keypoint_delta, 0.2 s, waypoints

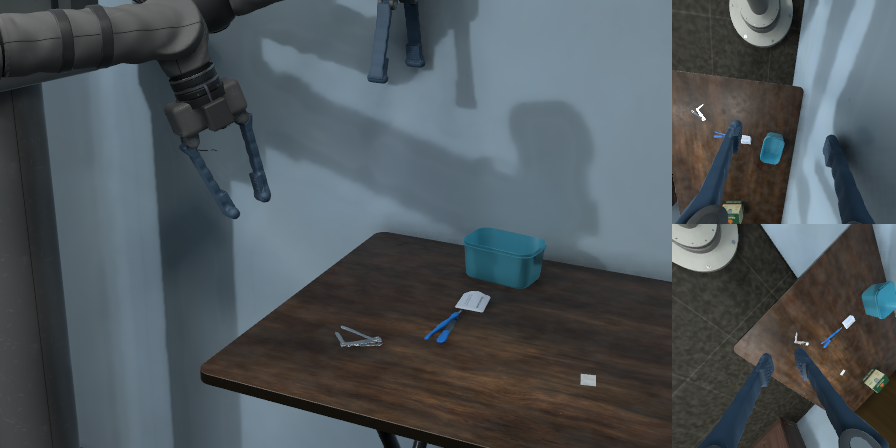R -127 464 1338, 34 94 4, 82 -31 48, 34. L 100 353 1678, 0 100 0, 49 0 87, 124. Camera 678, 0 35 94, 100 0 0

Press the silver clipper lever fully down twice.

R549555482559478521504493481 L500500500500500500500500500
